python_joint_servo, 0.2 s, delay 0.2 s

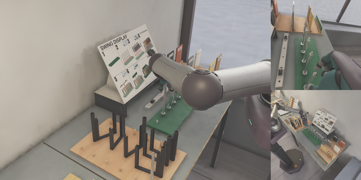R joints -38 86 -76 103 53 55 99, 453 -223 161, 25 -24 -94, -78 -62 -5, 21, tips 15 22 124, 15 72 125, 7 44 74, -10 40 66, -22 39 60. Torso joints 832. Base. Camera 393 773 773, 17 -83 -53, -98 -21 1
arm.servo_j([-0.658, 1.494, -1.332, 1.804, 0.920, 0.957, 1.735])
arm.gripper.move(0.021)
arm.move_thumb(0.015, 0.022, 0.124)
arm.move_index(0.015, 0.072, 0.125)
arm.move_middle(0.007, 0.044, 0.074)
arm.move_ring(-0.010, 0.040, 0.066)
arm.move_little(-0.022, 0.039, 0.060)
torso.move(0.832)
base.move(0.000, 0.000, 0.000)

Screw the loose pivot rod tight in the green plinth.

arm.servo_j([-0.696, 1.613, -1.180, 1.835, 1.039, 0.690, 1.673])
arm.move_middle(0.006, 0.043, 0.074)
arm.move_little(-0.021, 0.039, 0.060)
torso.move(0.830)
